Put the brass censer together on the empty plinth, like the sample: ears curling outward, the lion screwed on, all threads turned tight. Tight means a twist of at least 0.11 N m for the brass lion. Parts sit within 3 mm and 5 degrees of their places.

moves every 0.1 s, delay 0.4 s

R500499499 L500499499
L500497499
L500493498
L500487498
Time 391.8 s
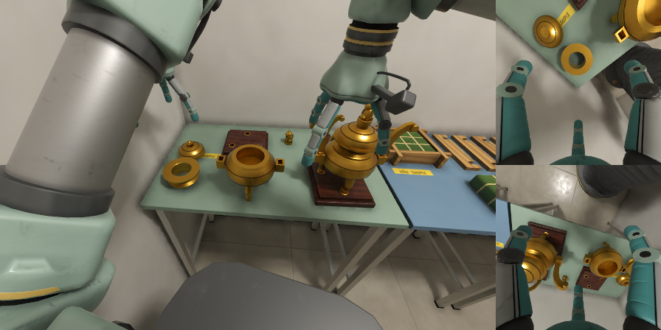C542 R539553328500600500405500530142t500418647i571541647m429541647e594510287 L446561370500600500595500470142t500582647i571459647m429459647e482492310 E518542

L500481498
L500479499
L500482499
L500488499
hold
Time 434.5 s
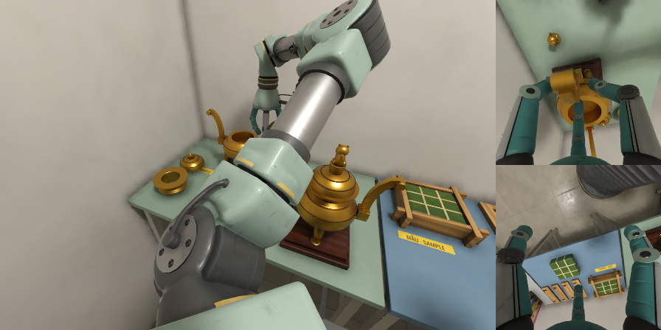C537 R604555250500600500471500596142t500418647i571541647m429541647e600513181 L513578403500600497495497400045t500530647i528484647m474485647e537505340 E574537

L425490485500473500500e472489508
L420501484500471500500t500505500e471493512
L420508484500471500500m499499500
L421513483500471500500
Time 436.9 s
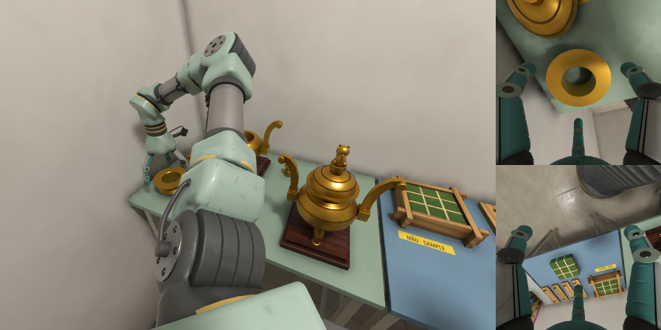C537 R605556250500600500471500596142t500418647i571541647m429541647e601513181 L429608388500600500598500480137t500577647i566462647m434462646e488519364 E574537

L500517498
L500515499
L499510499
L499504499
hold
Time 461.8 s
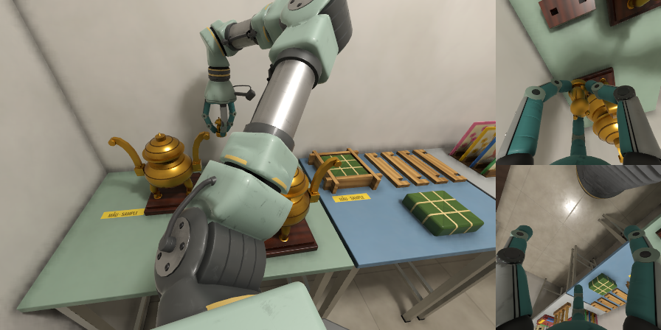C537 R604556250500600500471500596142t500418647i571541647m429541647e601513181 L478568395496600494531496405026t500521646i518490646m481489646e524501345 E574537

L493419482500499500500e467470477
L486433467500493500500e477472472
L480450455501485500500i491504496e489475468
L478470455502470501500e500483472
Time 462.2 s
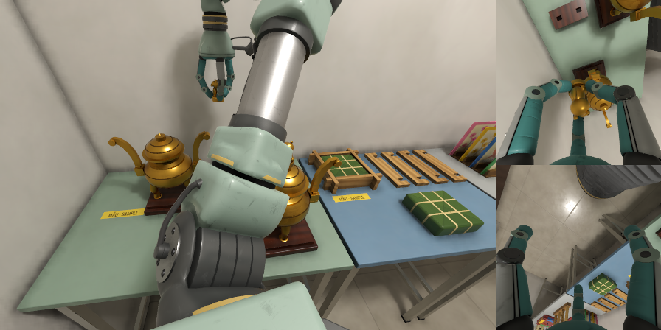C537 R604556250500600500471500596142t500418647i571541647m429541647e601513181 L478540394496600494531496405026t500521646i517490646m481489647e516489338 E574537

L479484464503457501500e505491481
L481493474503447501500e506497491
L481497480503444500500e505499497
L480498483503443500500e502500499
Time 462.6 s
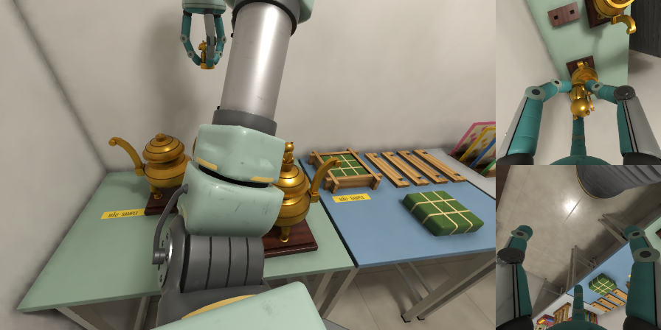C537 R604556250500600500471500596142t500418647i571541647m429541647e601513181 L474520386496600494537496407026t500521646i517490646m481489647e507479328 E574537

L478497485503443500500e500500501
L477497487502442500500e496501503
L476498490502442499500
L475499493502442499500
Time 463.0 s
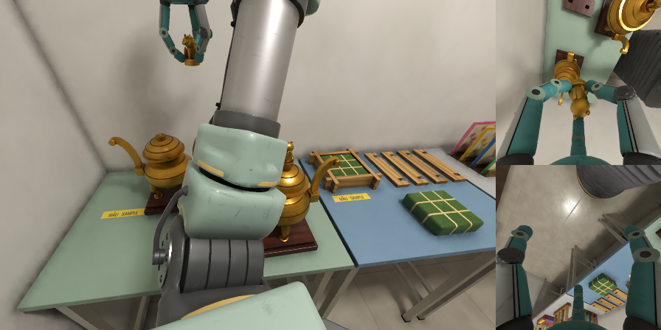C537 R604556250500600500471500596142t500418647i571541647m429541647e601513182 L467516375498600497584500446026t500521646i517490646m481489647e508476323 E574537

L474499496502443499500
L473499498501443499500
L473499500501443498500e481502509
L471500503501443498500e478502509
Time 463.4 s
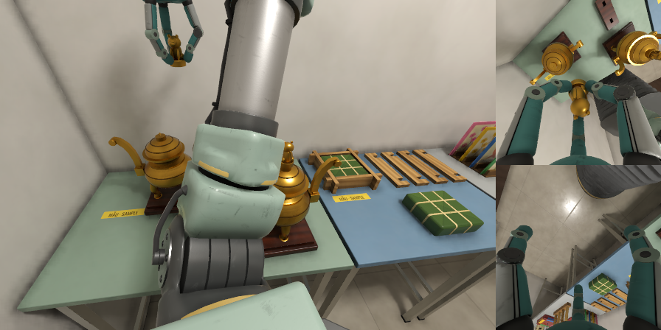C537 R604556250500600500471500596142t500418647i571541647m429541647e601513182 L460516371500600499600500510026t500521646i517490646m481489647e507476324 E574537

L470501506501443497500
L469504509501442497500
L469510511501444497500e478513523
L471527511500450497500e489520530
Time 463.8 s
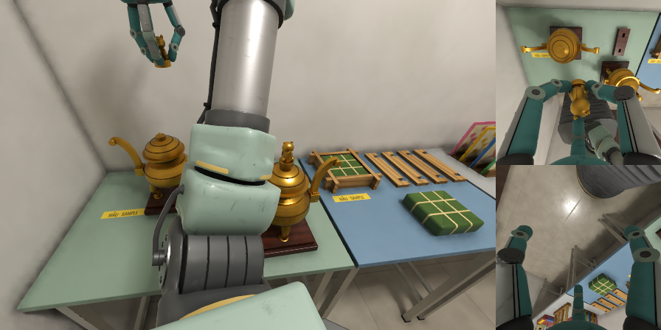C537 R604556250500600500471500596142t500418647i571541647m429541647e601513181 L451516371502600501573498569026t500521646i517490646m481489647e502477327 E574537

L476546510500459497500e500527535
L484565507500473498500e512533538
L492574503
L496574499500495500500
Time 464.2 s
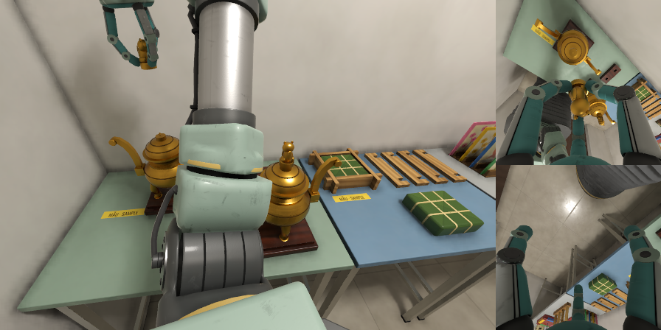C537 R604555250500600500471500596142t500418647i571541647m429541647e601513182 L442518374504600504524496597026t500521646i517490646m481489647e493478332 E574537

L498566498
L499550497i492504497m511508495
L499533498
L499517498
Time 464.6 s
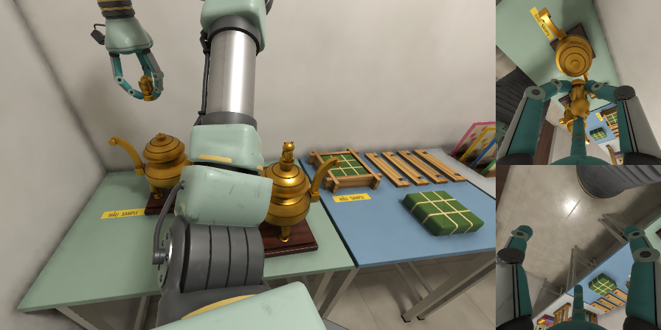C537 R605556250500600500471500596142t500418647i571541647m429541647e601513181 L436540377505600505485496599026t500521646i517490646m481489647e495488343 E574537

hold
hold
Lt499493497i493504497m510507495
hold
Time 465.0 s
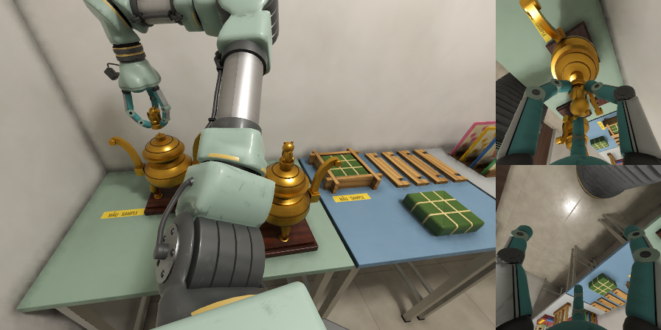C537 R604555250500600500471500596142t500418647i571541647m429541647e601513181 L436557377505600505485496599026t500521646i518490646m481489647e499498352 E574537

Lm509507495
L499499499i493503497
L499501499499500501500
L499503499t499492497m510508495
L500504499
L500504498
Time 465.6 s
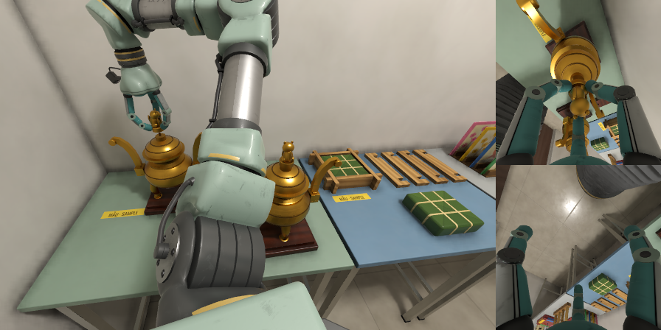C537 R604556250500600500471500596142t500418647i571541647m429541647e601513181 L436558377505600505485496599026t500521646i518490646m481489647e499499353 E574537

L499504498
L499504498
L499504499
L499503499
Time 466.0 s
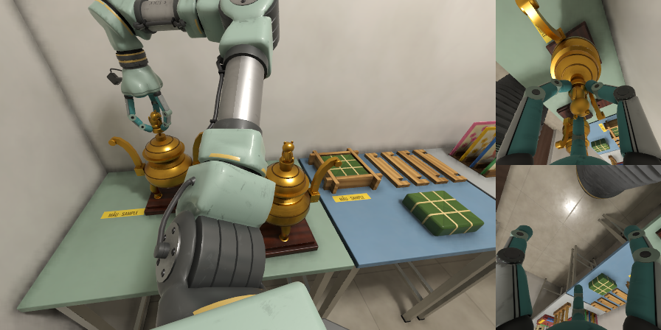C537 R604556250500600500471500596142t500418647i571541647m429541647e601513181 L436559377504600504485497599026t500521646i518490646m481490646e500501353 E574537

hold
hold
hold
hold
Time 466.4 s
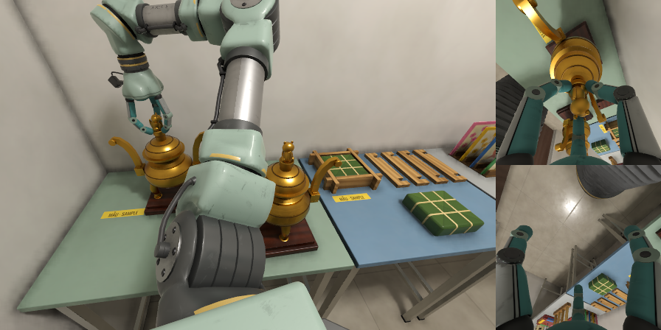C537 R604556250500600500471500596142t500418647i571541647m429541647e601513181 L436561377504600504485497599026t500521646i518490646m481490646e500502354 E574537

hold
L499500498
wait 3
L500501499500508500500t500496499i497502499m505503498
L499502499500519500500t500499500i500500501m501500500
L499502499500540500500t500500499i501500500m501500500
L499502499499557500500t500500499i499500500m501500500
L499501499499570500500t500499500
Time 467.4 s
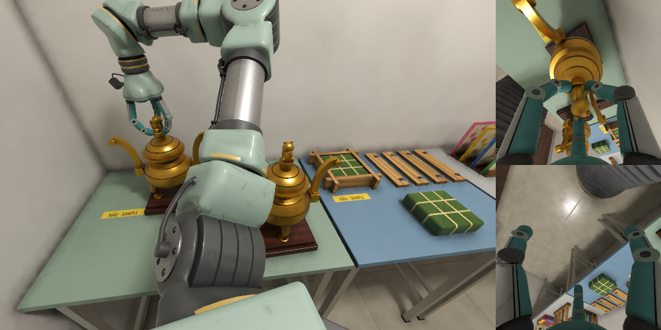C537 R604556250500600500471500596142t500418647i571541647m429541647e601513181 L436562377504600504485497599026t500521646i518490646m481490647e500502355 E574537

L500501499499575500500
L500500499500577499500
L500500498500577499500m502501499
L499500498500577499500i498501499
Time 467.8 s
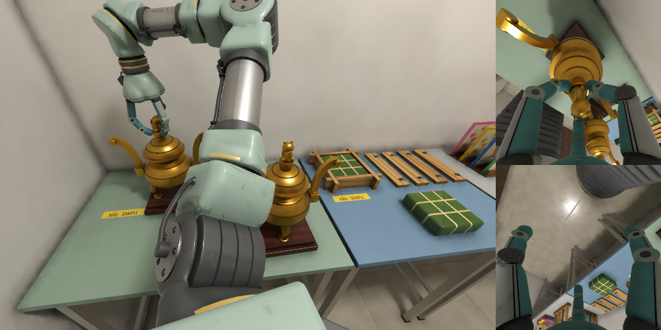C537 R604556250500600500471500596142t500418647i571541647m429541647e601513182 L436562377504600503511496599029t500522646i519489647m480489647e499502355 E574537

L499500498500577500500t500497499
L499500499500577500500i498502499
L500500499500577500500t500496499i498502499e509504501
L499500499500577500500m503500499
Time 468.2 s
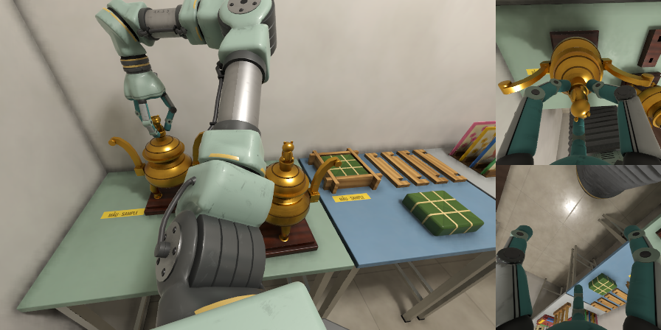C537 R604556250500600500471500596142t500418647i571541647m429541647e601513181 L436562378505600498587497549030t500523647i519489647m479489647e499503356 E574537

L499499498500577500500t500495498i497503498
L499499498500577500500
L500499499500576500500t500495498
L500499499500576500500t500495498
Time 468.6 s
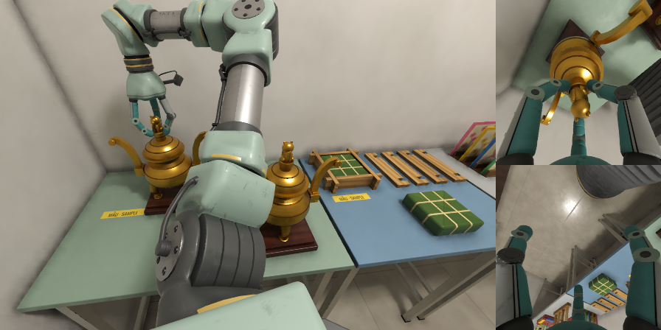C537 R604556250500600500471500596142t500418647i571541647m429541647e601513181 L436563377502600495597497475029t500523647i519489647m480490647e500505357 E574537

L500499499500576500500i496504498
L500499498500577500500m503501500
L500499498500577500500t500495498
L499499498500577500500i495505499m504501500
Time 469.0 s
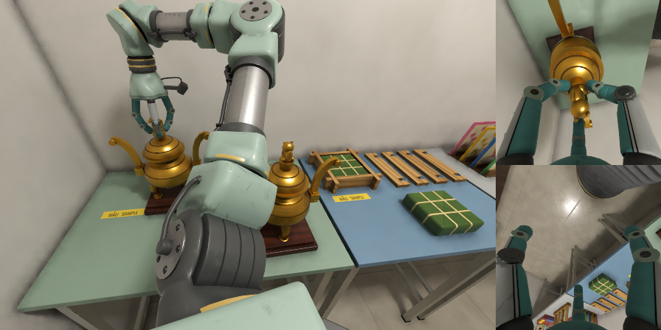C537 R604555250500600500471500596142t500418647i571541647m429541647e601513181 L436563377497600495532497405029t500522647i519488646m480490646e503506357 E574537

L499499498500577500500t500494498
L499499499500577500500
L499499499500577500500i495505498e497494497
L499499498500576500500i495505497m505500498
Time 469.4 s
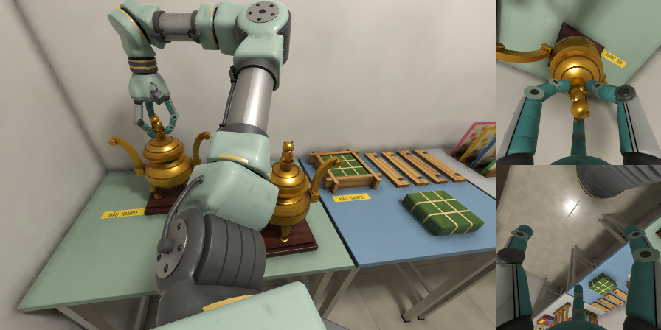C537 R604555250500600500471500596142t500418647i571541647m429541647e601513181 L436563377495600500448497415029t500522647i519488646m480490647e505507357 E574537

L499499498500572500500
L499499498500552500500t500493497
L499499499500529500500i495506497m505501498
hold
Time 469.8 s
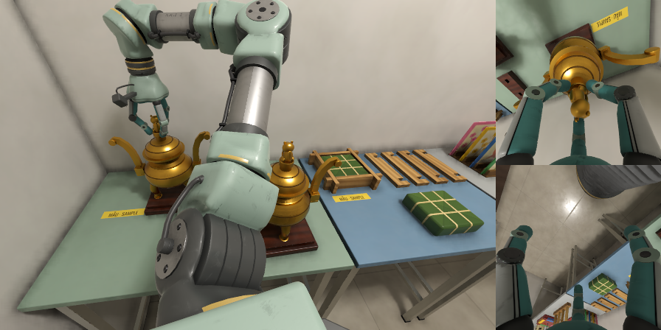C537 R604555250500600500471500596142t500418647i571541647m429541647e601513181 L436563377496600504403497475029t500522647i519489647m480490647e505506356 E574537

Li494506497m505501498
hold
hold
L500498498500498500500t500501498i500502497m498498498
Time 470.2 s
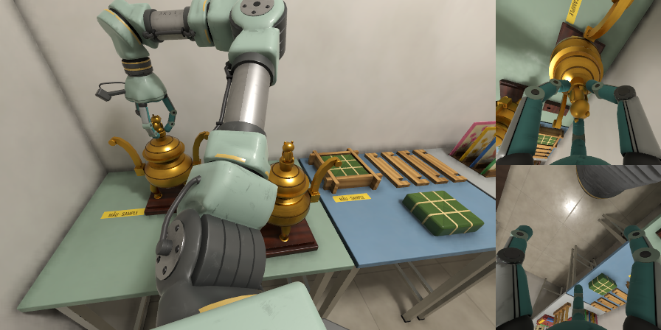C537 R604555250500600500471500596142t500418647i571541647m429541647e601513181 L436563377500600505413497549028t500522647i519489647m480489647e503504355 E574537

L500497498500496500500t500502498i502502498m498497498
L500497498500490500500t500503498i503501498m497496498
L499497499500482500500t500503499i503500499m497498500
L499498499500463500500t500504501i503497501m497499502
L499499499499445500500t500503502i503496502
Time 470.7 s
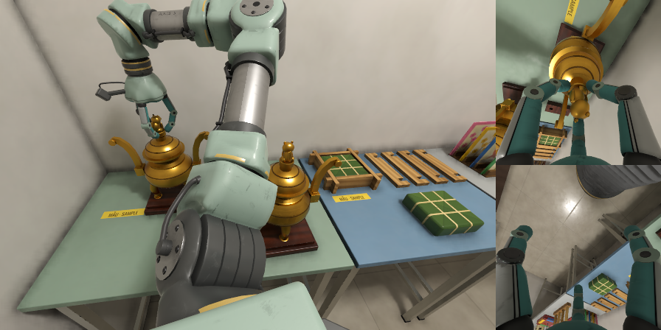C537 R604556250500600500471500596142t500418647i571541647m429541647e601513181 L436563377500600505414497550030t500523646i519489646m479488646e503504355 E574537

L499500499499431499500t500502502
L500501499499425498500
L500501499499423498500
L499500499499423498500
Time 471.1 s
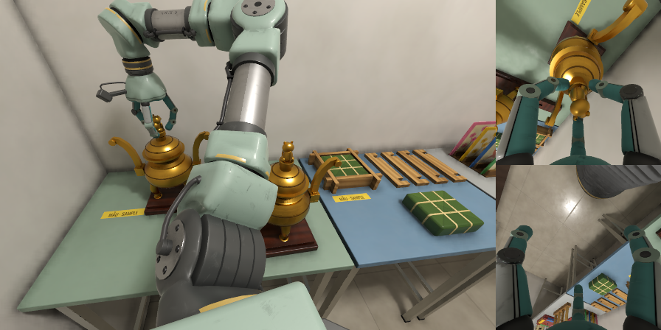C537 R604556250500600500471500596142t500418647i571541647m429541647e601513181 L436563377498600505403497526038t500527645i523488645m476485646e504504355 E574537

L499499499500423498500
L499498499501423498500
L499498499501423498500
L499498499501423498500
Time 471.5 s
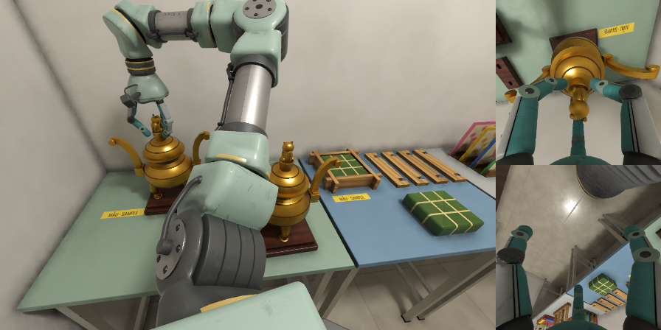C537 R604556250500600500471500596142t500418647i571541647m429541647e601513181 L436563377497600502411498455041t500528647i524486646m476485647e504505356 E574537

L499498499501423499500
L499499499501422500500
L500499499501422500500
L500499499500423500500
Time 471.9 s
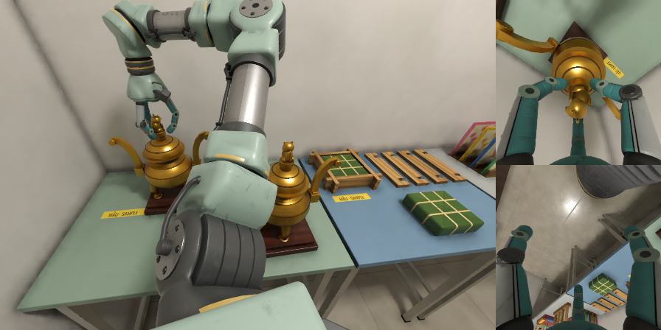C537 R604556250500600500471500596142t500418647i571541647m429541647e601513181 L436563377499600500489500401041t500528647i524486646m476485647e503505356 E574537

L500498498500423500500
L499498498500423500500
L499498498501423500500
L499499499501423500500
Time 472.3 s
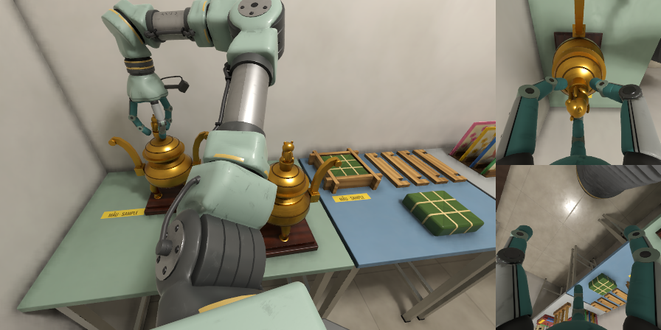C537 R604556250500600500471500596142t500418647i571541647m429541647e601513181 L436563377499600500570501429041t500528647i524486646m476485647e502504356 E574537

L499499499501423500500
L499499499500423500500
L499499499500423500500
L499498499500423500500
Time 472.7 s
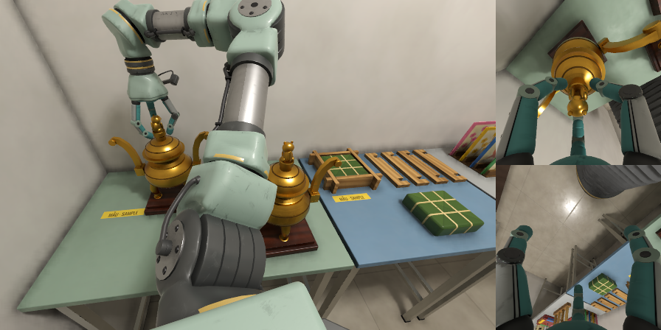C537 R604556250500600500471500596142t500418647i571541647m429541647e601513181 L436563377499600500600501509041t500528647i524486646m476485647e502504356 E574537

L499498499501423500500
L499498498501427500500
L499499498501447500500
L500499498500471500500
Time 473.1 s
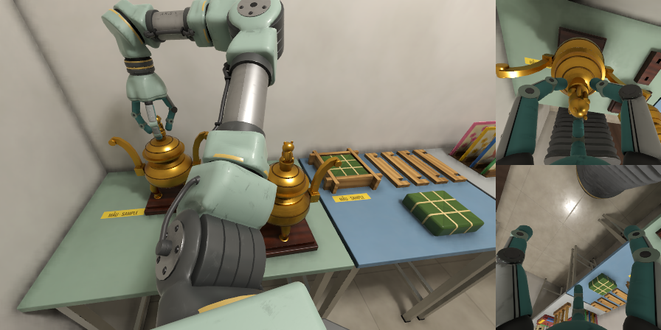C537 R604556250500600500471500596142t500418647i571541647m429541647e601513181 L436563377500600499556501583041t500528647i524486646m476485647e502504356 E574537

hold
hold
L499498499
hold
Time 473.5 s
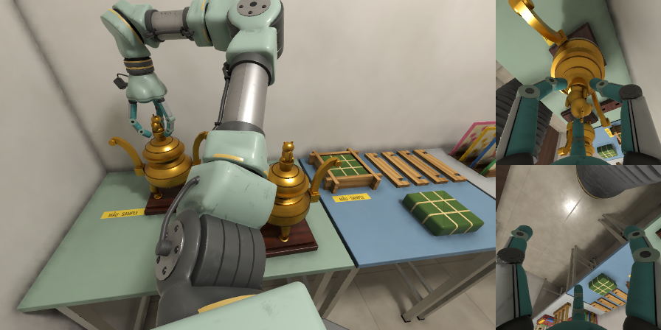C537 R604556250500600500471500596142t500418647i571541647m429541647e601513181 L436563377500600500485500599041t500528647i524486646m476485647e502504356 E574537

Lt500495500i496502500m504503500
L499498499500502500500
L499497499500505500500t500495500m504503500
L499498499500508500500t500498499m502501499
L499498498500521500500t500493497i492505497m509505496
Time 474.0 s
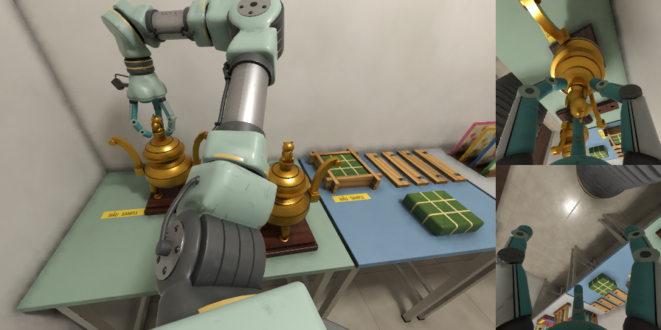C537 R604556250500600500471500596142t500418647i571541647m429541647e601513181 L436563377500600500480500598041t500528647i524486646m476485647e502504356 E574537

L499500498500542500500t500489496i486508494m514508493
L499500498500561500500t500491497i489507495m512507495
L499500498500572500500m512505495
L499500498500576499500
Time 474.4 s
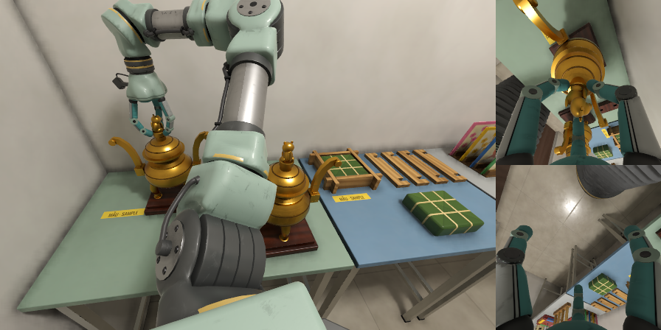C537 R604556250500600500471500596142t500418647i571541647m429541647e601513181 L436563377500600499486501599031t500523646i521488646m479488646e502504356 E574537

L499500498500577499500t500491497i489507495m513505495
L499500499500577500500t500491496i488507494m514506494
L499500499500577500500e502499499
L500500499500577500500m513506495
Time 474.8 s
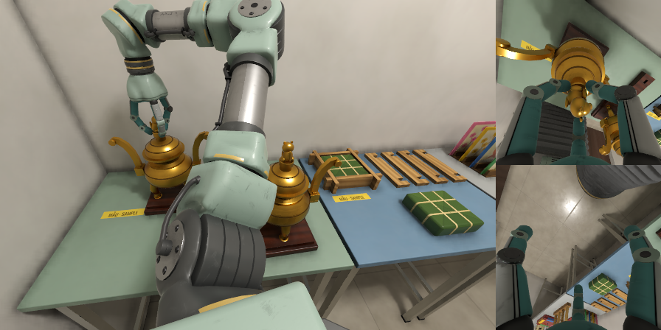C537 R604556250500600500471500596142t500418647i571541647m429541647e601513181 L436563377499600500550501587027t500521646i519489646m481490646e502505356 E574537

L500500499500577500500t500492497i489507495m512505495
L499500499500577500500
L499500499500577500500
L500500499500577500500
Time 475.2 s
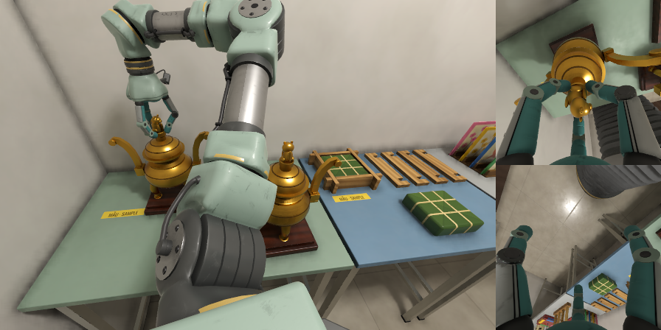C537 R604556250500600500471500596142t500418647i571541647m429541647e601513181 L436563377499600500599501516027t500521645i519489646m481490646e502505356 E574537

L500500499500577500500
L500500499500577500500
L500500499500577500500
L500500499499577500500i490507495
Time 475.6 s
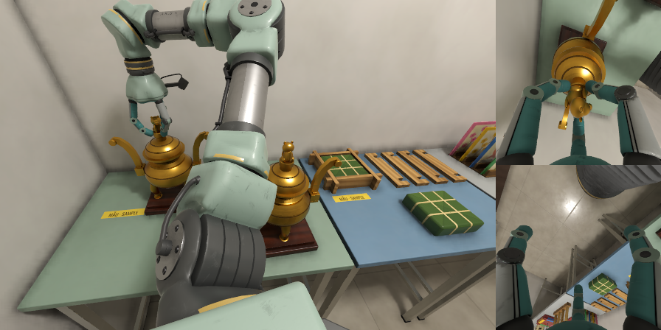C537 R604556250500600500471500596142t500418647i571541647m429541647e601513182 L436563377499600500576501434027t500521646i519489646m481490646e502504356 E574537

L500500499499577500500m513505495
L500500499499578500500
L500500498500578500500
L500500498500577500500
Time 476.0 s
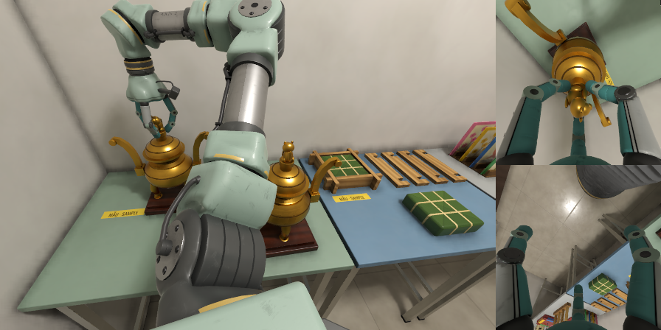C537 R605556250500600500471500596142t500418647i571541647m429541647e601513182 L436563377500600501498501400027t500521646i519489646m481490646e503505356 E574537

L500500498500577500500
L500500498500577500500
L500500498500577500500e501499499
L500500498500564500500
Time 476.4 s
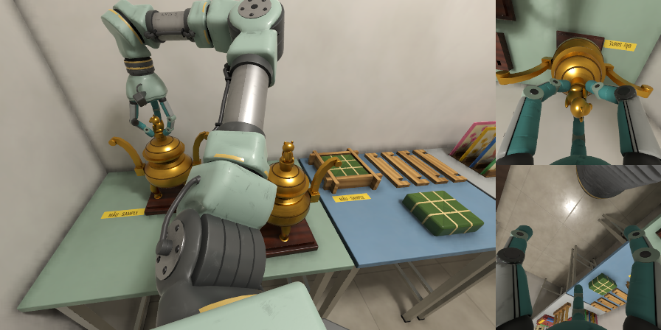C537 R605556250500600500471500596142t500418647i571541647m429541647e601513181 L436563377500600500428500430027t500521646i519489646m481490646e502505356 E574537

L500500498499541500500
hold
Lt500492497m512504495
hold
